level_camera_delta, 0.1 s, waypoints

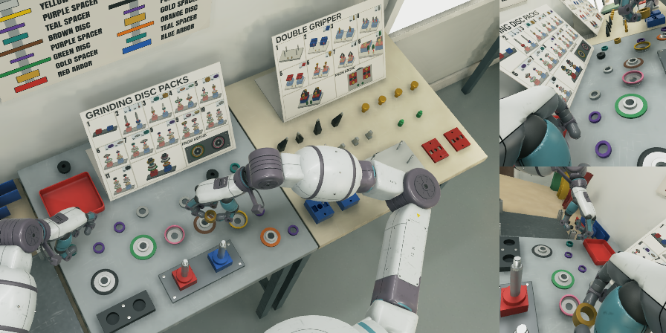R 64 1533 681, -3 98 -17, -99 0 17, 14, tips 25 34 133, 26 80 135, 8 56 79. L -279 1600 621, 14 99 -7, -49 1 -87, 23, tips 24 -28 133, 25 -89 135, 9 -54 93. Base. Camera 1676, 10 87 48, 99 -11 0

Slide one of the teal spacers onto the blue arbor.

R460470410500500500486t500507497i501491496m500499500 L466546502498501498501t500500500i500500500m500500500 B500500500
